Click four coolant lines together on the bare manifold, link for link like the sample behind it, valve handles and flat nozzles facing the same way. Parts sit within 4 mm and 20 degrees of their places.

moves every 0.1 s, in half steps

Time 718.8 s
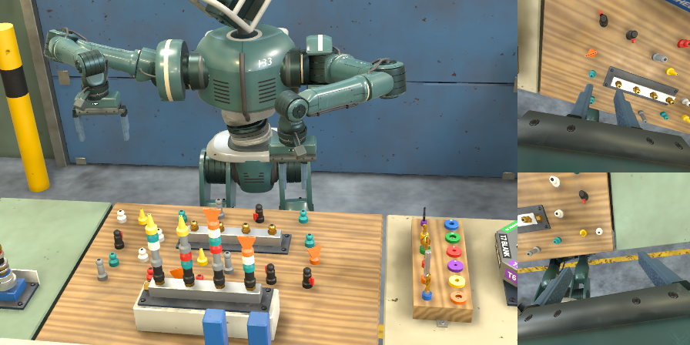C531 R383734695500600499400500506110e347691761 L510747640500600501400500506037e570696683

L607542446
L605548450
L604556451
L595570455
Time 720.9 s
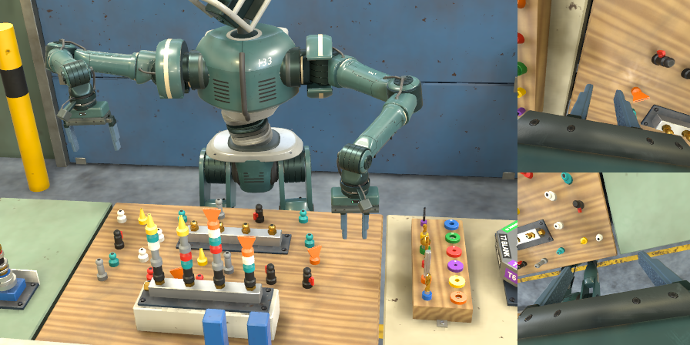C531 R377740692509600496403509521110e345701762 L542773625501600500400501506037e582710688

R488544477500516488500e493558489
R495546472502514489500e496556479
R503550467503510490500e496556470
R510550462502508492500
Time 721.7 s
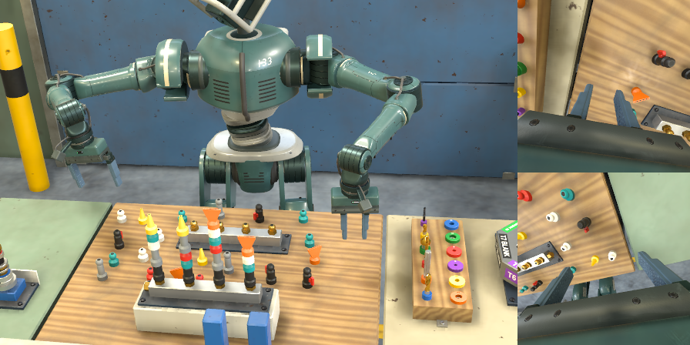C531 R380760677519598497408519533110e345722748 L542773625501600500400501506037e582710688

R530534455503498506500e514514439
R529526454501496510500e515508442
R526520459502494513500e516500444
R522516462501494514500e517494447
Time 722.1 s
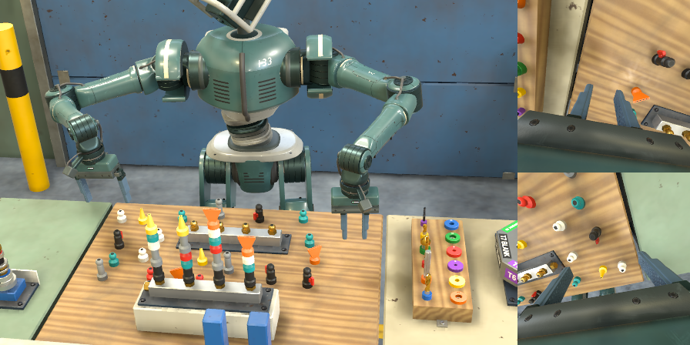C531 R386766668513599500406512531110e348724735 L542773625501600500400501506037e582710688

R518510464499496513500e516486452
R514506471499496513500e513484461
R510502475498498511500e513490470
R507502481499498509500e511494476
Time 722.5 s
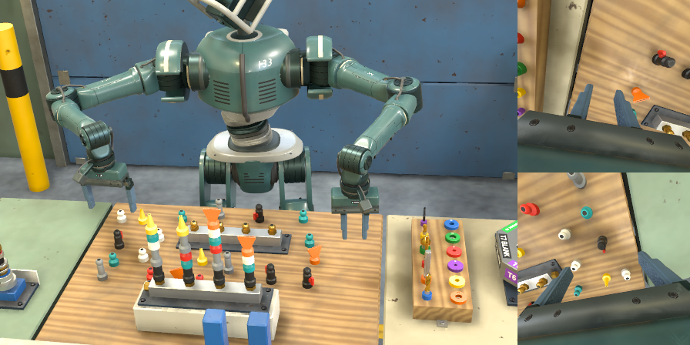C531 R389767661504600501404503529110e351721726 L542773625501600501400501506037e582710688

R504502486498498508500e507490483
R502502492
hold
hold
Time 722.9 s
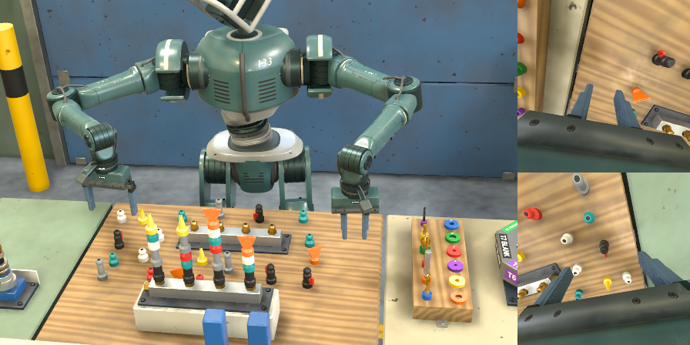C531 R389767659500600500404500528110e352720724 L542773625501600500400501506037e582710688

hold
hold
R498514499502498501460
R497526501502496501460
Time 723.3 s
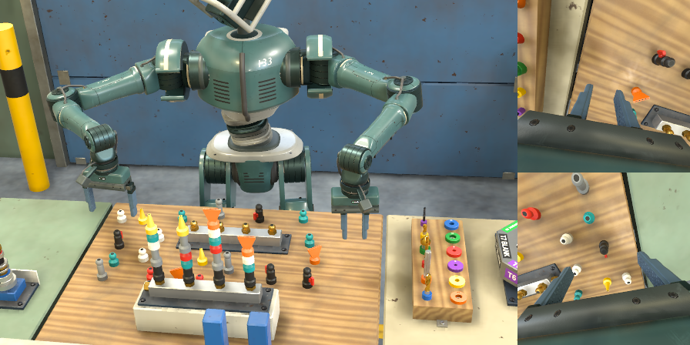C531 R389769659500600500404500527103e352720724 L542773625501600500400501506037e582710688

R497528501500496500460
R499528502500498500460
R500556500500500500460
R500584500500500500460
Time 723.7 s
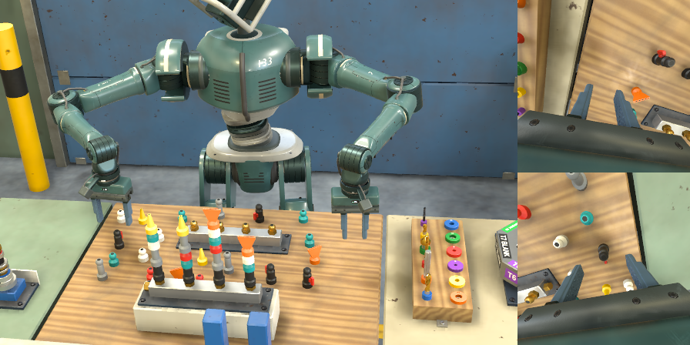C531 R389779659500600500403500526067e353723724 L542773625501600500400501506037e582710688

R500586500500500500464
R499568502
R502542501
R500524500
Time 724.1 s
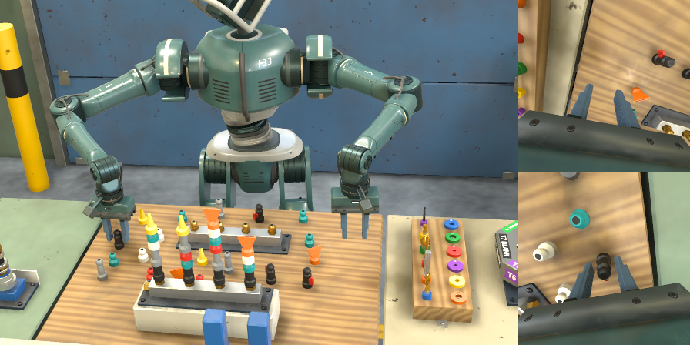C531 R389791659500600500403500526035e353728724 L542773625501600500400501506037e582710688

R500510500
hold
hold
R500500500500500500481
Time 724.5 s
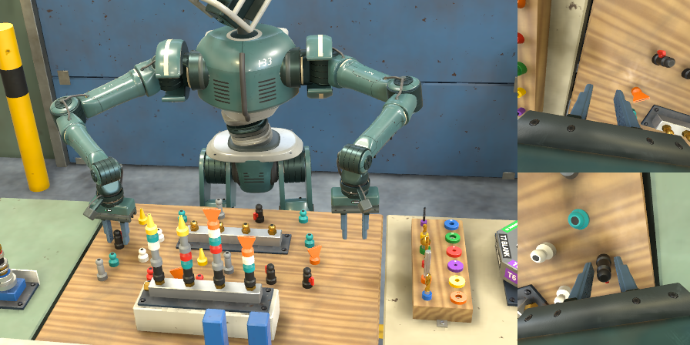C531 R389792659500600500403500526035e353728724 L542773625501600500400501506037e582710688

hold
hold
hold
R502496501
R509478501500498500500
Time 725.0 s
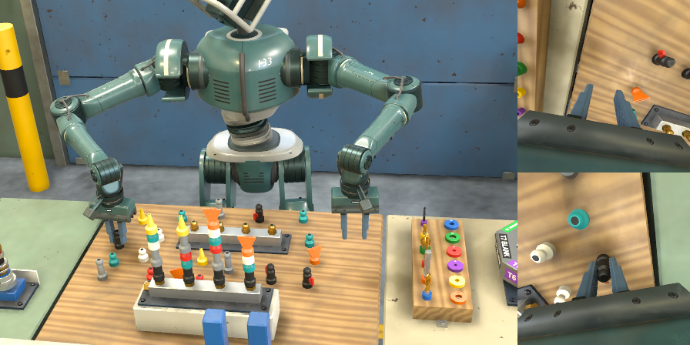C531 R389792659500600500403500526020e353728724 L542773625501600500400501506037e582710688

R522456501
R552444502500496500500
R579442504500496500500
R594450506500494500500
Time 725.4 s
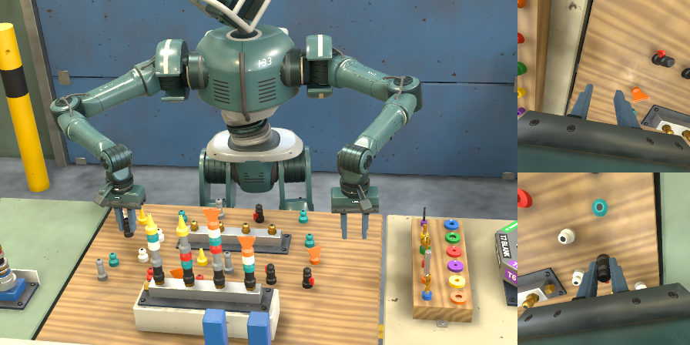C531 R399782660500600500403500524020e355726720 L542773625501600500400501506037e582710688

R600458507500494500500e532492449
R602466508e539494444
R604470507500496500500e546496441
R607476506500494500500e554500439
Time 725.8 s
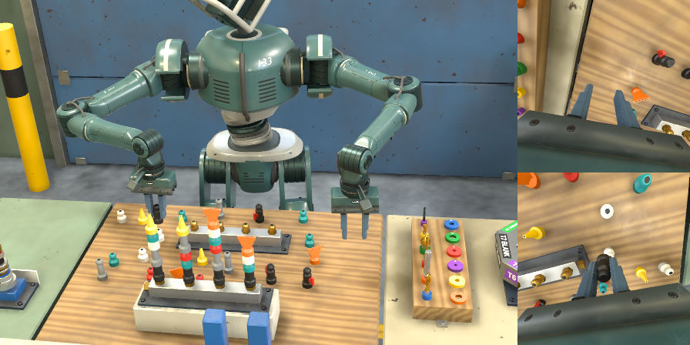C531 R420774661500600500402500520021e363725709 L542773625501600500400501506037e581710688

R604480507500494500500e557496441
R588486507501496498500e550500453
R564492505
R536498502
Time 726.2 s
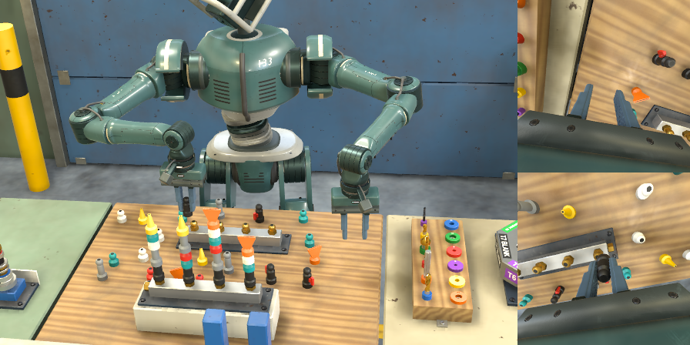C531 R439771662500600500401500517020e374725698 L542774625501600500400501506037e582710688

R512500500498498499500
R500500500
hold
R500502500500500500490
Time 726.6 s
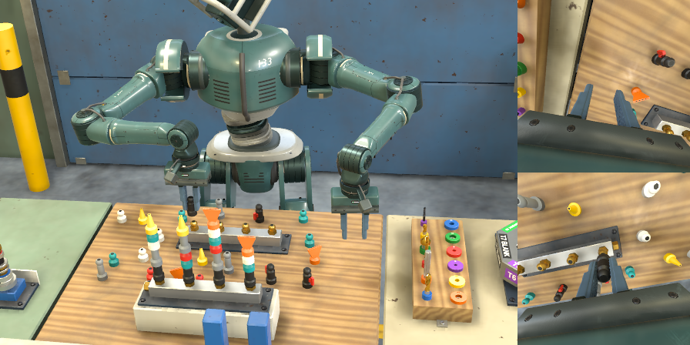C531 R440771662500600500401500516020e375725698 L542773625501600500400501506037e582710688

R501518498
R501534498
R500534500
R500528500
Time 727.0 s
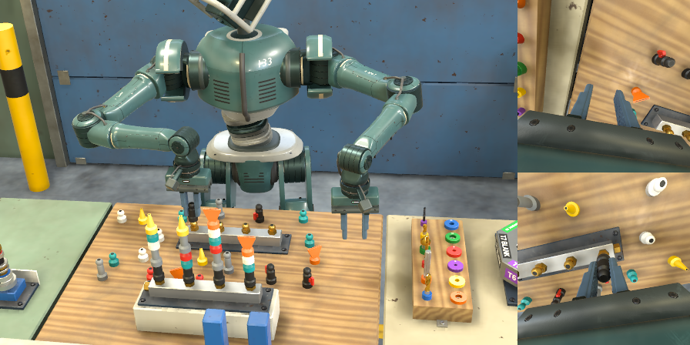C531 R440776662500600500401500516019e375727698 L542773625501600500400501506037e582710688

R500522500
R498518499
R498520499
R498524499
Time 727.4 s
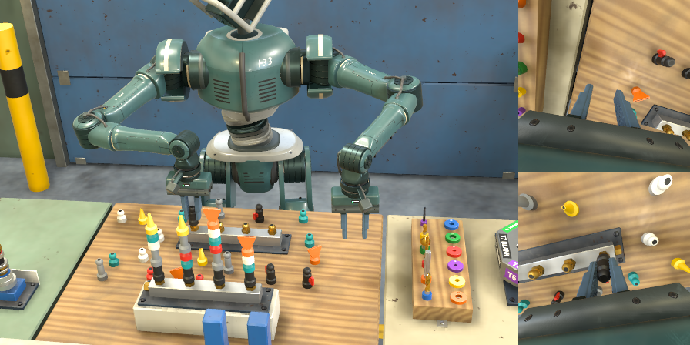C531 R440778662500600499401500516019e375728698 L542773625501600500400501506037e582710688

R498528499
R499530502
R499534502 L499502497500500500500
hold
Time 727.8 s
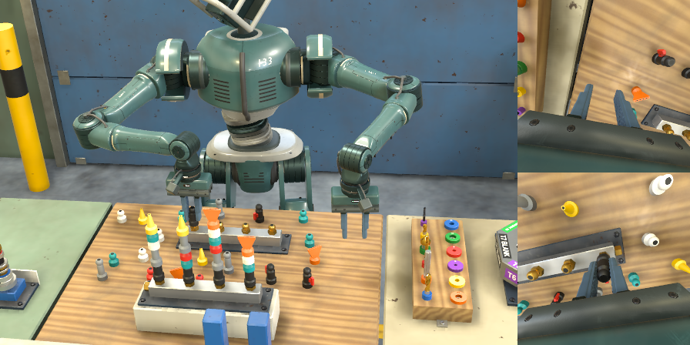C531 R440779662500600499401500516019e375729698 L542773625501600500400501506037e582710688

R497520501
R497500501
R499498502
hold
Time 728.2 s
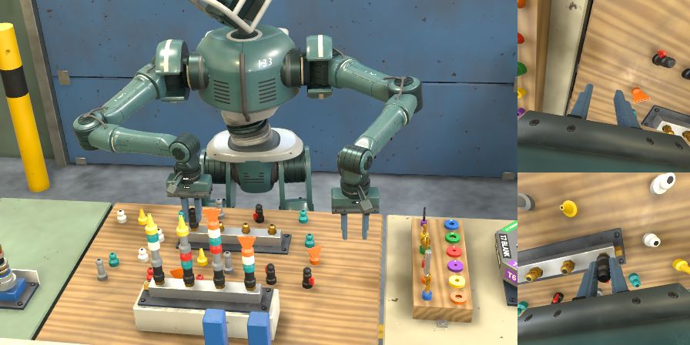C531 R440780662500600500401500516019e375729699 L542774625501600500400501506037e582710688

hold
hold
R500498500502500501517
hold
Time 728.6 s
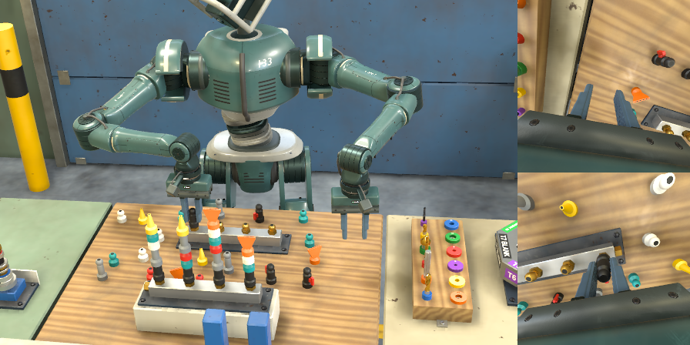C531 R440780662500600500401500516026e375729698 L542773625501600500400501506037e582710688

hold
hold
R500496500
R500472500
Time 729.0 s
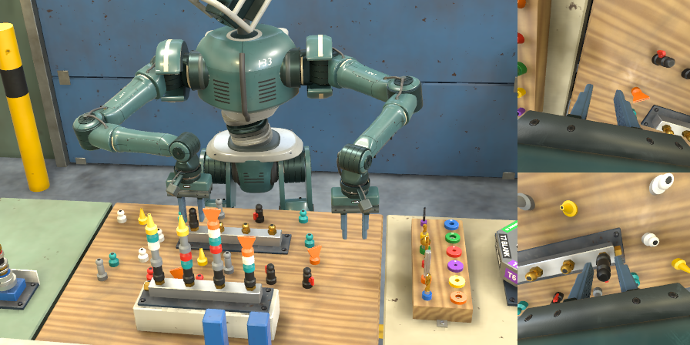C531 R440779662500600500401500516036e375729698 L542773625501600500400501506037e582710688

R498442499
R495408497
R491386495 L496500500500498500500
R482378492e492420498 L472498496500492500500
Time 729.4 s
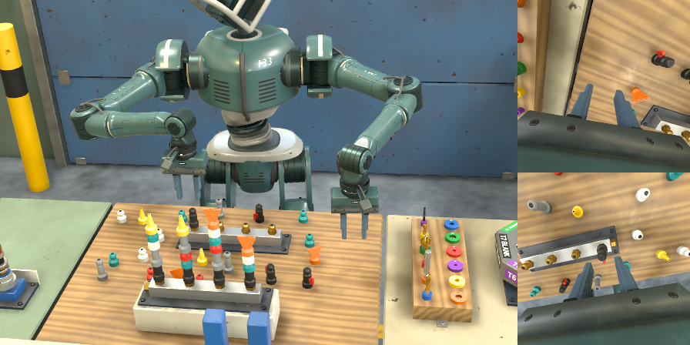C531 R439759662500600500401500516036e375721697 L541773625501600500400501505037e582710688

R469380489e485398510 L444498489500484500500
R453388482e481398521 L413498482500476500500
R436398475e478412531 L389498480500470500500
R415418467e475436536 L379498478500468500500
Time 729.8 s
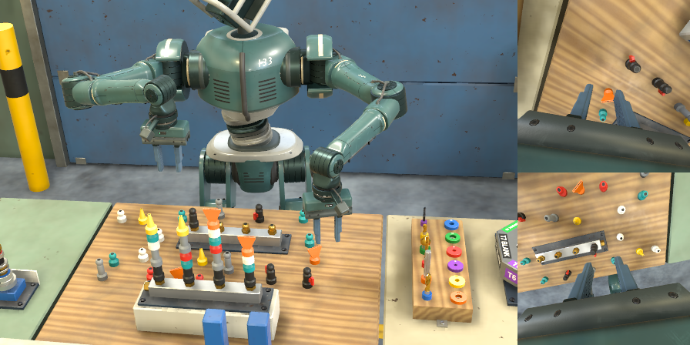C531 R428736658500600500401500516036e371701701 L522773621501600500401501487037e570710681

R401446464e471458539 L380498477500468500500
R391482460e469480538 L380500477499466502500
R390514459e471502530 L383500479497468501500
R394546460 L402504483498472499500
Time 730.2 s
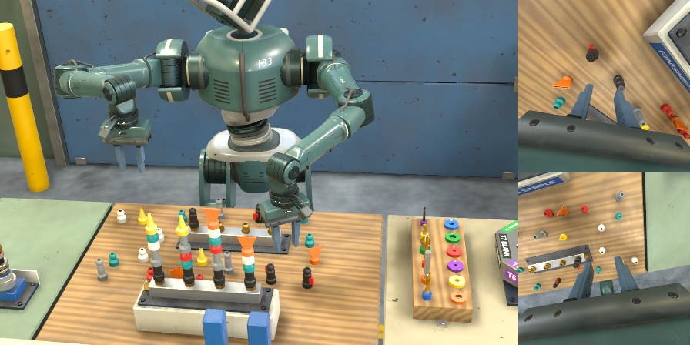C531 R406734650500600500401500516036e365696709 L497773617501600500407501464037e549711674

R405570464 L427504486500480500500
R420592470 L461504491
R435604476 L488500497499496502500
R452614484
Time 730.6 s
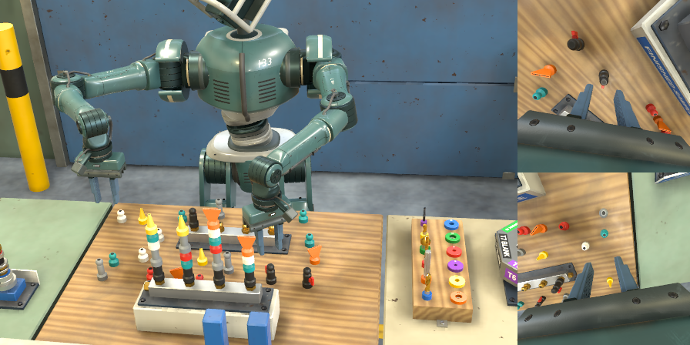C531 R390753644500600500401500516036e360705712 L490773616500600500410500457037e538712673

R466614487
R481598493
R490576497
R498542499
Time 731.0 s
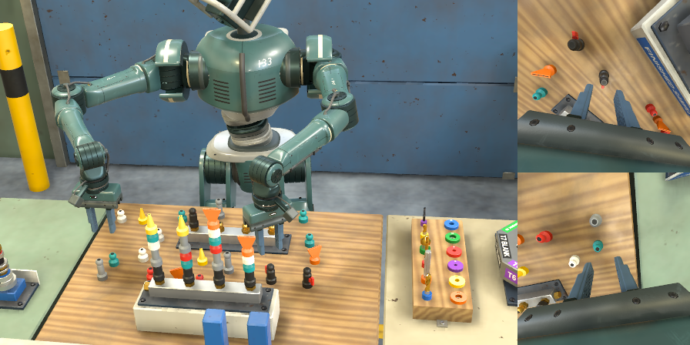C531 R386772642500600500401500516036e359713712 L490773615500600500409500457037e538712673

hold
hold
hold
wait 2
L498548499500488500500
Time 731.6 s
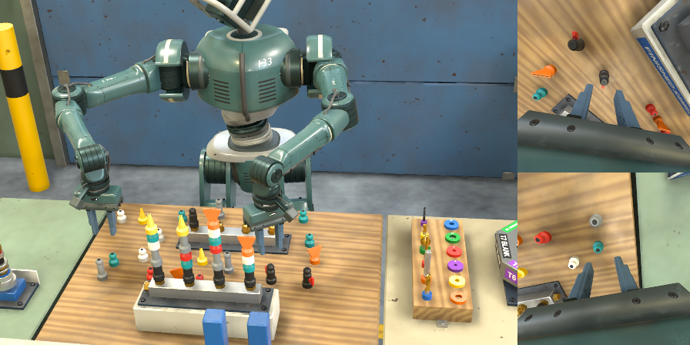C531 R386773642500600500401500516036e359713712 L490773616500600500409500458037e539712673

L497592501500478500500
L499600502500482500500
L501570498
R499500502 L500542500
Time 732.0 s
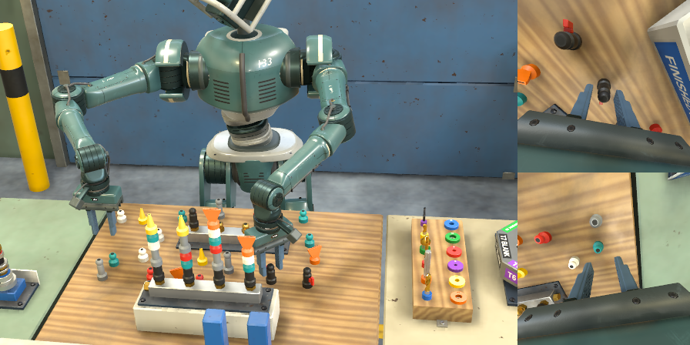C531 R386773642500600500401500516036e359713712 L490790616500600500415500448037e536721674

L500524500
hold
hold
hold
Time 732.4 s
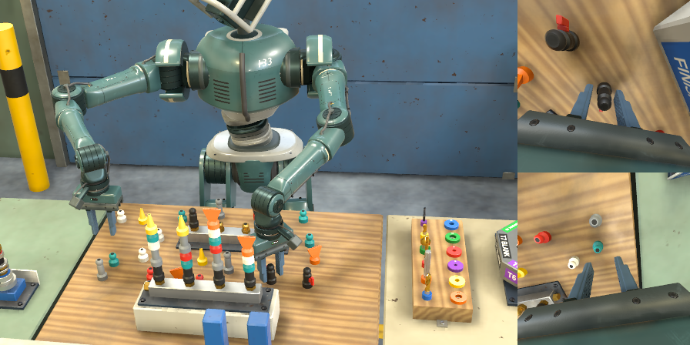C531 R386773642500600500401500516036e359713712 L490794616500600500415500448037e536722674

L500500500500500500481
hold
hold
hold
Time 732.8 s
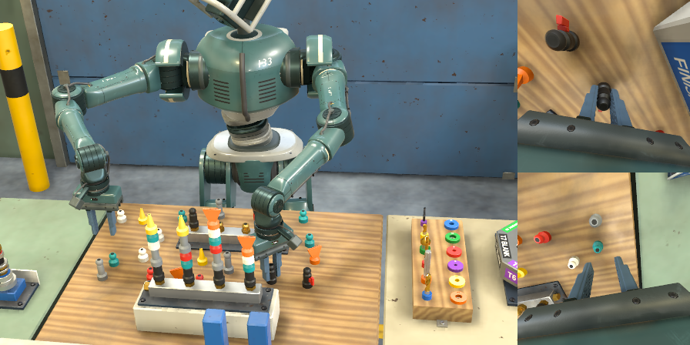C531 R386773642500600500401500516036e359713712 L490794616500600500415500448020e536722674

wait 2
L499490502500506500497
L500472507500514500497
L501454522500522500497
L502444545500530500497
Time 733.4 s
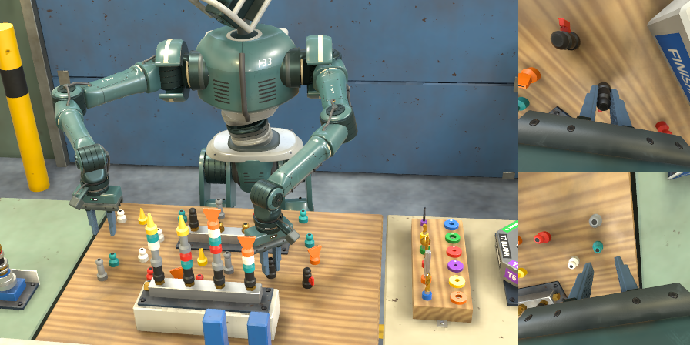C531 R386773642500600500401500516036e359713712 L490789618500600500410500456020e539719674

L501444563500536500497
L504450574501538498497
L503460578501540498497
L504466581502540501497e551472511
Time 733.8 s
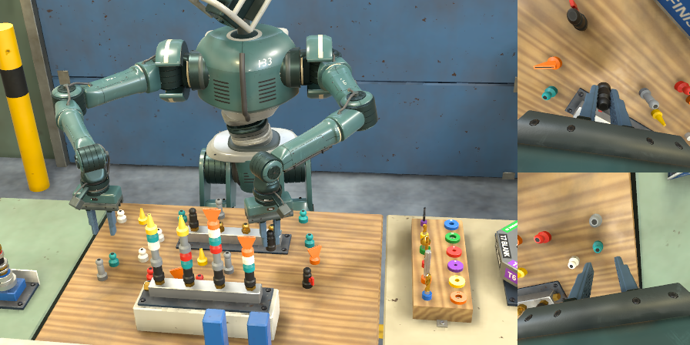C531 R386773642500600500401500516036e359713712 L491778632501600499402501482020e552712675

L503472583502538501497e548474514
L503476587502538501497e539474513
L502484580503534499500e532486512
L502488561503528499500
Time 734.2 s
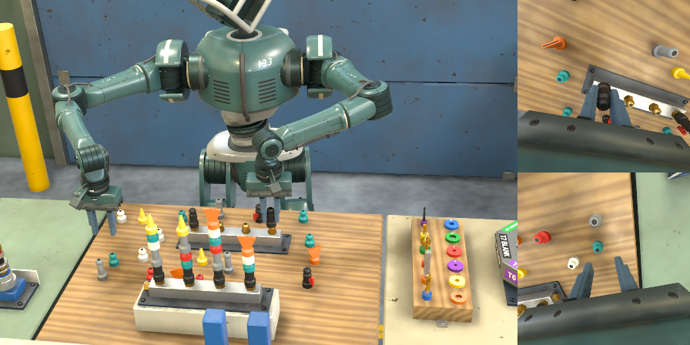C531 R386773642500600500401500516036e359713712 L492773649500600499400500508020e561707678

L502496540501518498500
L501500519500508500500
hold
L500500500502500501500
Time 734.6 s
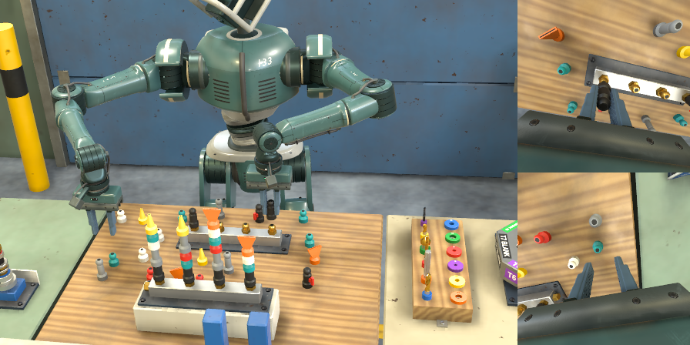C531 R386773642500600500401500516036e359713712 L492772654500600499401500517020e563706679

L500500500
hold
L500508500500500500490
L500526500500500500490
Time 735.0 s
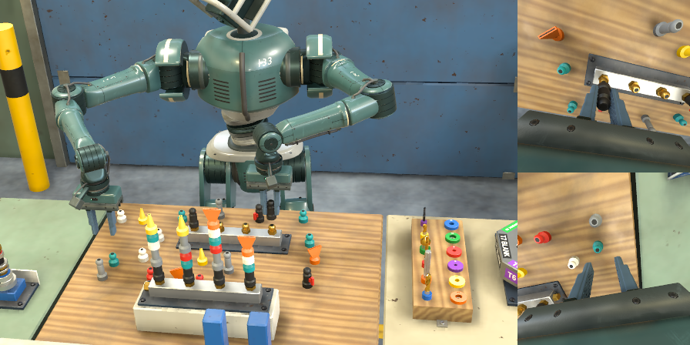C531 R386773642500600500401500516036e359713712 L492773654500600500401500517020e563707679

L500536500500500500490
L500532500
L501522498
L500518500
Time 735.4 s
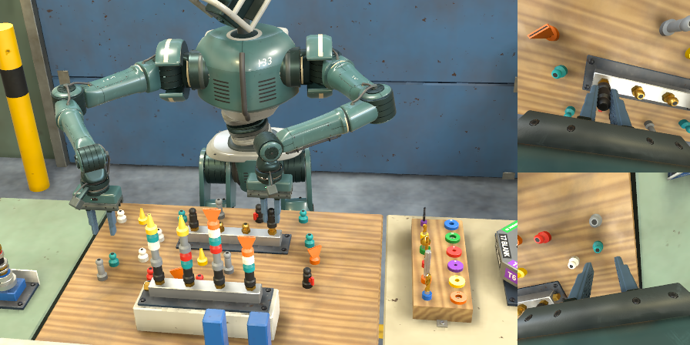C531 R386773642500600500401500516036e359713712 L492779654500600500401500517020e562710678

L501518498
L500520500
L500524500
L502528501
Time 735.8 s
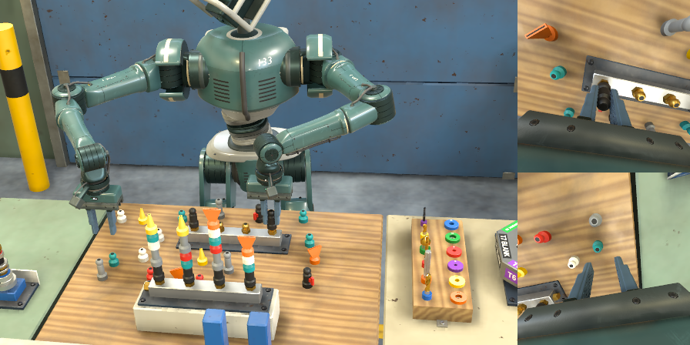C531 R386773643500600500401500516036e359713712 L492780654500600500401500517020e562711678

L502532501
L502534501
L502526501
L502506501
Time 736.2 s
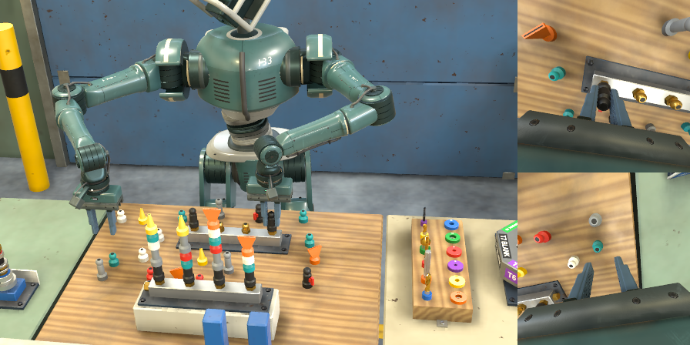C531 R386773643500600500401500516036e359713712 L492781654500600500401500517020e562711678

L502498501
L502496501
hold
hold
hold
